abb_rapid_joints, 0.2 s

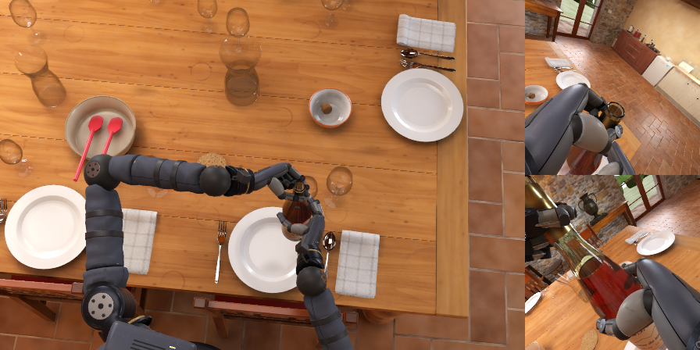R joints 73 19 -69 97 -137 40 -72, 585 155 355, -2 92 -38, 100 2 0, 65, tips 14 10 124, 21 97 126, 3 84 126, -13 89 122, -28 92 108. L joints 101 59 -77 111 74 -46 105, 592 129 490, 27 -86 -44, -95 -31 1, 0, tips 17 -39 122, 17 -55 123, 6 -48 64, -10 -43 56, -22 -42 51. Torso joints 700. Camera 166 -231 2056, 23 28 -93, 77 -64 0
T_ROB_R: MoveAbsJ [72.9,18.6,-69.0,96.8,-137.0,40.2,-71.6], vmax, fine, tool0;
T_ROB_R: g_MoveTo 65.3;
T_ROB_R: Set_thumb [14.4,10.4,124.1];
T_ROB_R: Set_index [20.7,97.1,126.5];
T_ROB_R: Set_middle [3.3,84.2,126.3];
T_ROB_R: Set_ring [-13.3,88.8,122.4];
T_ROB_R: Set_little [-27.6,91.7,107.9];
T_ROB_L: MoveAbsJ [100.9,59.0,-76.8,111.0,73.6,-45.6,104.8], vmax, fine, tool0;
T_ROB_L: g_MoveTo 0.0;
T_ROB_L: Set_thumb [17.5,-38.6,121.6];
T_ROB_L: Set_index [17.2,-54.5,122.7];
T_ROB_L: Set_middle [6.0,-48.2,63.8];
T_ROB_L: Set_ring [-10.5,-42.6,55.8];
T_ROB_L: Set_little [-22.2,-42.1,50.9];
Set_torso [700.1];

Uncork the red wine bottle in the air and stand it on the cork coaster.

T_ROB_R: MoveAbsJ [72.8,18.8,-68.8,97.4,-137.8,40.7,-71.1], vmax, fine, tool0;
T_ROB_R: g_MoveTo 66.1;
T_ROB_R: Set_thumb [14.4,9.2,124.0];
T_ROB_R: Set_index [20.7,97.5,126.5];
T_ROB_R: Set_middle [3.2,86.2,126.2];
T_ROB_R: Set_ring [-13.3,91.4,122.5];
T_ROB_R: Set_little [-27.6,93.7,107.9];
T_ROB_L: MoveAbsJ [101.3,59.0,-76.7,111.2,73.6,-46.3,104.9], vmax, fine, tool0;
T_ROB_L: Set_thumb [22.6,-82.2,90.8];
T_ROB_L: Set_index [26.8,-11.6,90.0];
T_ROB_L: Set_middle [6.1,-46.3,64.3];
T_ROB_L: Set_ring [-10.7,-42.8,55.5];
T_ROB_L: Set_little [-21.8,-42.1,51.0];
